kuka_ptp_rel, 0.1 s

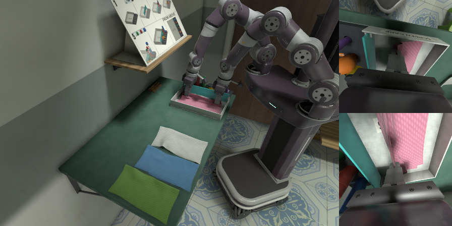R joints 12 27 24 107 -8 14 40, 437 -279 37, 14 -6 -99, 70 72 5, 2. L joints -57 44 1 108 -10 24 21, 304 -152 38, 9 -2 -100, 70 71 5, 3. Torso joints 658. Base. Camera 815 638 704, -21 -74 -64, -96 29 -1

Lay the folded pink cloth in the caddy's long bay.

R: PTP_REL {A1 0.32, A2 0.19, A3 0.08, A4 -0.06, A5 0.05, A6 -0.21, A7 -0.36}
R: GRIP(0.3)
L: PTP_REL {A1 -0.15, A2 0.21, A3 0.12, A4 -0.11, A5 -0.09, A6 -0.20, A7 0.25}
L: GRIP(0.0)
